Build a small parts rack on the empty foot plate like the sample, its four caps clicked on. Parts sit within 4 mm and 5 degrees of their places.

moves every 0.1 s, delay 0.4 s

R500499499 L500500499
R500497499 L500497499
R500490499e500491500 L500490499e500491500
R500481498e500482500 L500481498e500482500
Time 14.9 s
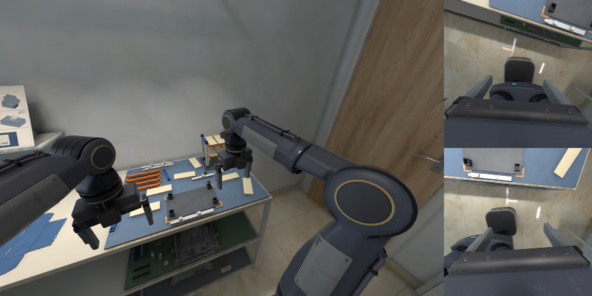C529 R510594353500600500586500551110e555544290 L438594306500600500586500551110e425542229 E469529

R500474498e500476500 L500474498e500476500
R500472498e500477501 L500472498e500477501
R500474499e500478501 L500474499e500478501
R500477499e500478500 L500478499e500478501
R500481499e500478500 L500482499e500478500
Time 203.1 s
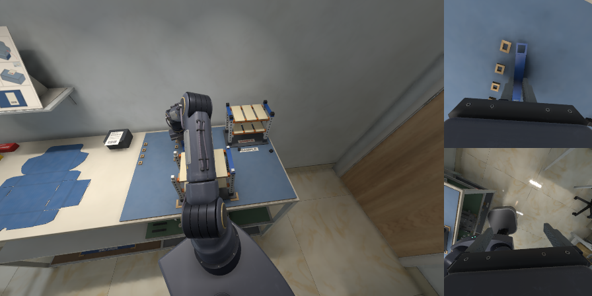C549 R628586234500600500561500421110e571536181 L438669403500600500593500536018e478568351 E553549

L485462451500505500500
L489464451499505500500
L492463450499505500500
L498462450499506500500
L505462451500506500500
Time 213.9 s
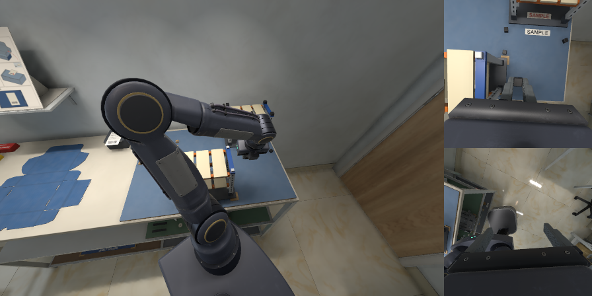C549 R628586234500600500561500421110e571536182 L523624343497595531599500511018e456537295 E553549

L493507491
L499509498
L500504500499499500500
hold
L499499500
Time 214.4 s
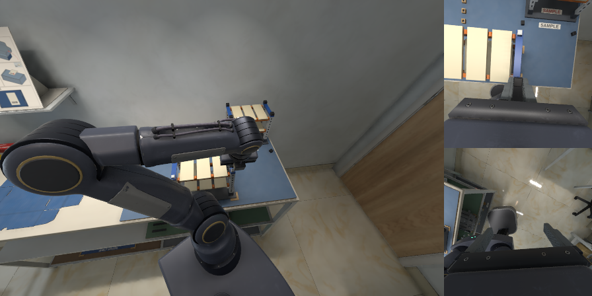C549 R628586234500600500561500421110e571536182 L510616328497595531599499513018e441545282 E553549

hold
hold
hold
hold
hold
L500504501
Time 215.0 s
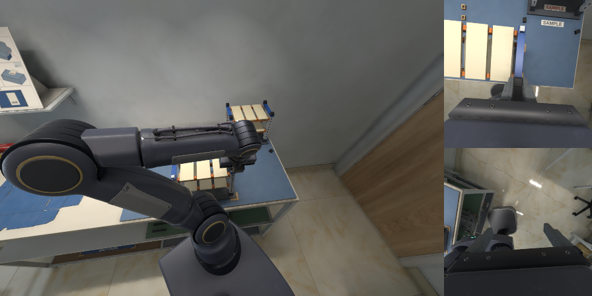C549 R628586234500600500561500421110e571536182 L510618327496595530599500514018e441544282 E553549

L500508501501501500500
L500509501
L500506500
L500504500
L499504500
L499505499
L499505499
L500505500
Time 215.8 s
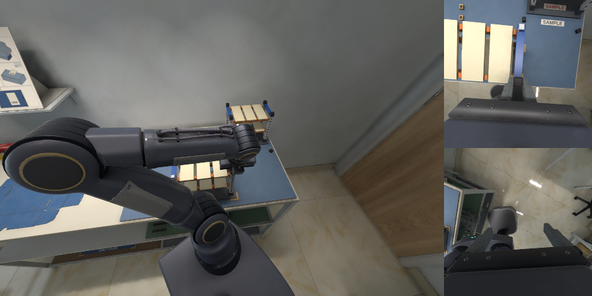C549 R628586234500600500561500421110e571536182 L510621328496595531599500513018e442544283 E553549

L500505500
L499507500
L499510499
L498512500
L498513500
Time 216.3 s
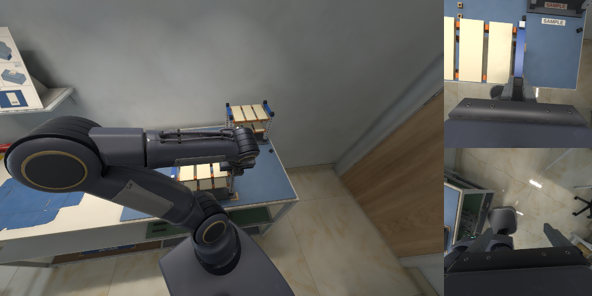C549 R628586234500600500561500421110e571536182 L510623328496595531599500513018e443543284 E553549

L498513500
hold
hold
L498509501
L498505500
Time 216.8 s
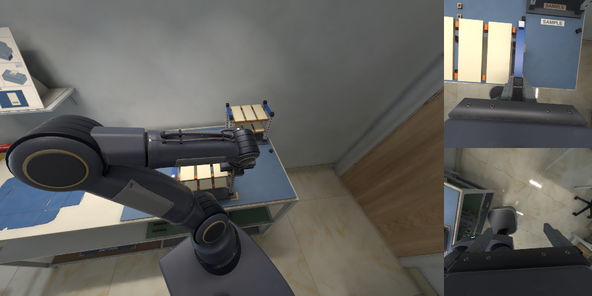C549 R628586234500600500561500421110e571536183 L511623328497595532599499513018e443543284 E553549

L498502500
L498500500
L499498501
L499497500
hold
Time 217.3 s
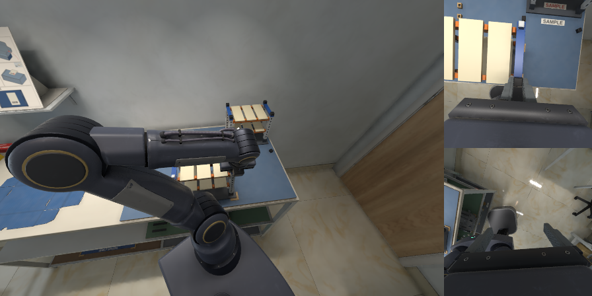C549 R628586234500600500561500421110e571536182 L510623328496595532599500513018e443543284 E553549

hold
hold
L500500500
L500501500500500500513
L499501500
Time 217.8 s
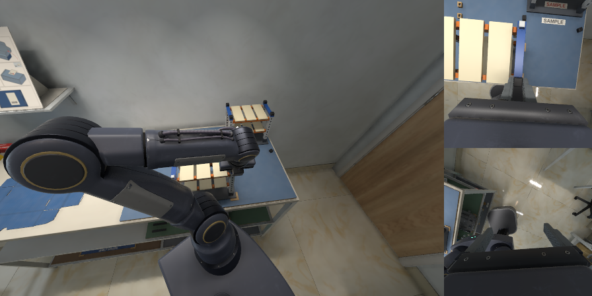C549 R628586234500600500561500421110e571536182 L510623328496595531599500513018e442543283 E553549

L499500500
hold
hold
hold
hold
hold
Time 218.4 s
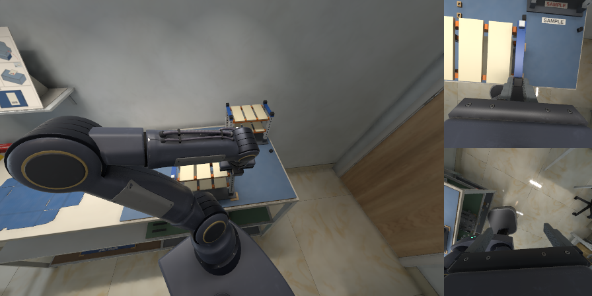C549 R628586234500600500561500421110e571536182 L510623328496595531599500513031e443543283 E553549

L499490499
L500481500
L507483508500503501500
L513492517499508503505
L517501522498515505500
L517505522497522506500
L516506519496528508500
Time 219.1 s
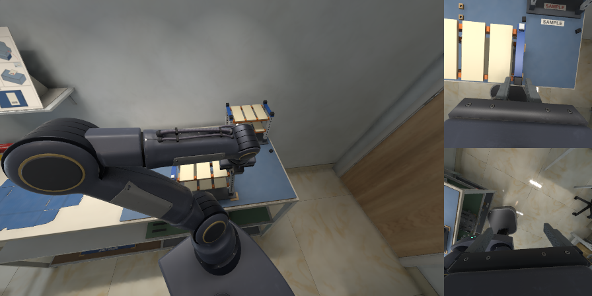C549 R628586234500600500561500421110e571536182 L510618328497595531599500512031e443543283 E553549

L514506517496532509500
L513506516496533508500
L511506516496532508500
L509506516496533508500
L508506517496533507500
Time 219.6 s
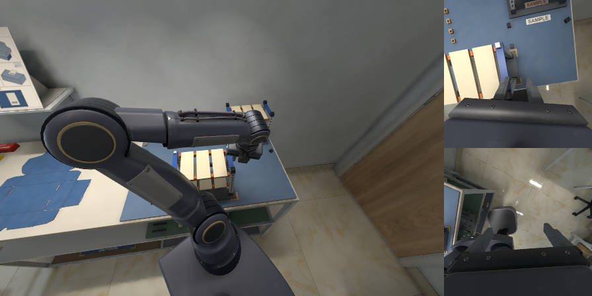C549 R628586234500600500561500421110e571536182 L519619338496596527597510476036e454538294 E553549

L506506517496533506500
L504506518496533506500
L501507518497532506500
L499507517497531505500
L497506516497531505500
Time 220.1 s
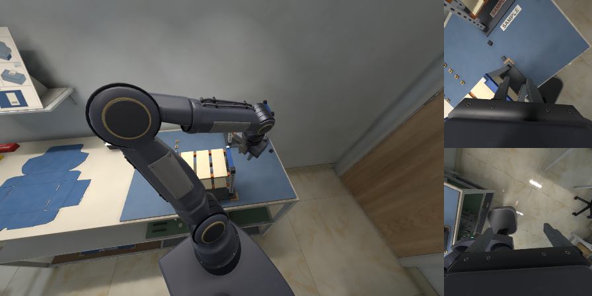C549 R628586234500600500561500421110e570536182 L524623347497598521566518427036e462536301 E553549

L495505516497531505500
L493505516497530505500
L492505515497530504500
L491505515497530503500
L489505514497530503500
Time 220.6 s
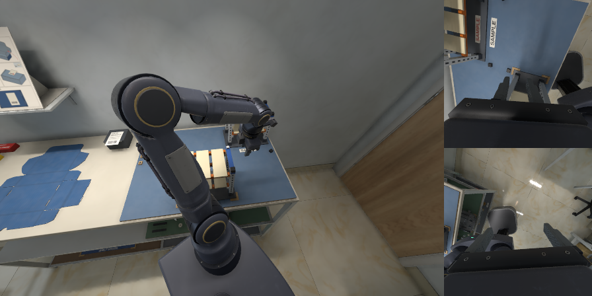C549 R628586234500600500561500421110e570536182 L524626356498599516515516402036e469536305 E553549

L488505513497530503500
L488506512497531503500
L489507512497531503500
L489509512497531503500
L489510512497531502500
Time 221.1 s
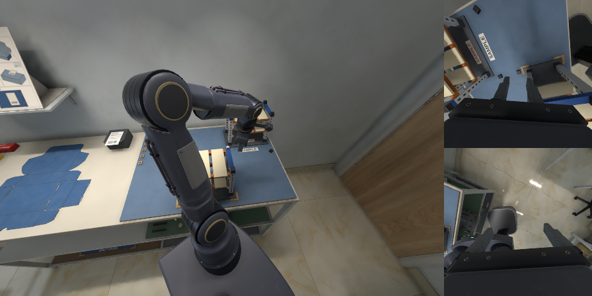C549 R628586234500600500561500421110e570536182 L520629364499599511462510408036e472536308 E553549

L489512511497532501500
L490514510497532501500
L492517508497532501500
L492520507497530501500
L493523507497526500500
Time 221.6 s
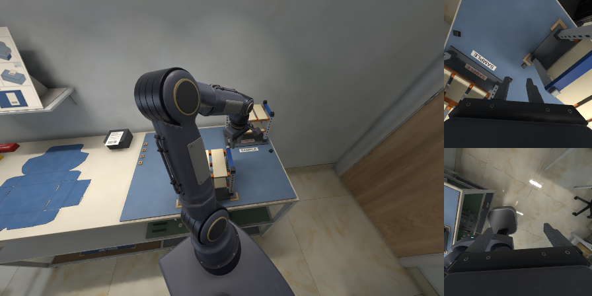C549 R628586234500600500561500421110e570536182 L515634371499600506419503441036e476537312 E553549

L494528505498519500500
L495533503499512500500
L494543498500507500500
L493548494
L492541490
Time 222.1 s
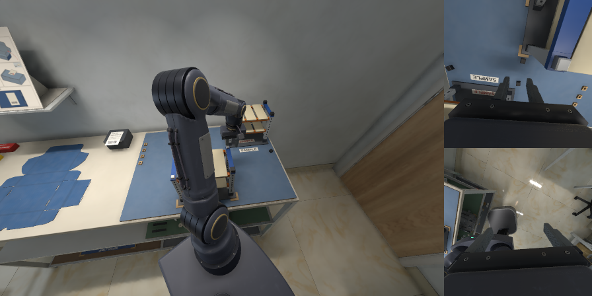C549 R628586234500600500561500421110e570536182 L511644375500600500401500487036e481540320 E553549

L492526490
L494512492
hold
hold
L500499500
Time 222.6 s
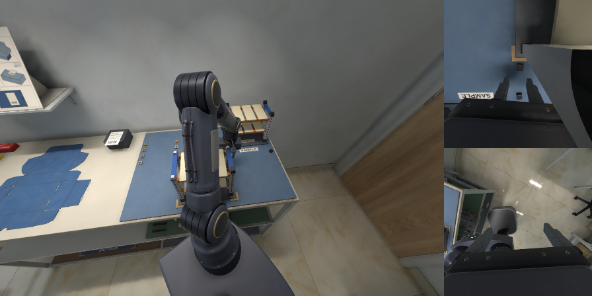C549 R628586234500600500561500421110e570536181 L508665373499600500400499496036e486546330 E553549

L500500500
L501506499
L502512499500500499500
L501517499
L500518499
L499516499
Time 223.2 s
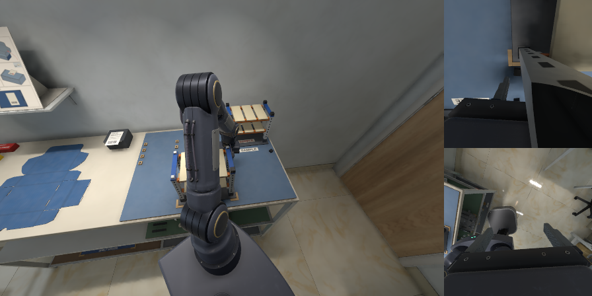C549 R628586234500600500561500421110e570536182 L507668372499600500400499496036e486546331 E553549

L500513499500500500464
L500507499
L499503499
L499501499
hold
